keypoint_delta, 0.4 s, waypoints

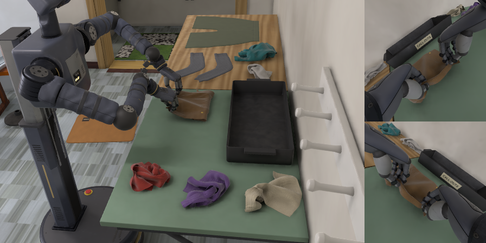R -117 960 1581, 4 98 20, 99 -7 13, 0, tips 17 52 119, 22 61 127, 4 53 123, -12 55 120, -28 53 109. L -105 959 1693, -1 98 -20, -91 8 40, 0, tips 17 -50 120, 16 -63 126, 4 -55 124, -12 -52 119, -28 -55 109. Base. Camera 1019, -3 55 83, 100 6 0

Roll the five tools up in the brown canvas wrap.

R507529501492500498492501498t499502499i498486495m501500500r500500500l500500500 L506529498493500504493502504t502481489i504522492m501505497r500500500l500500500 B500500500
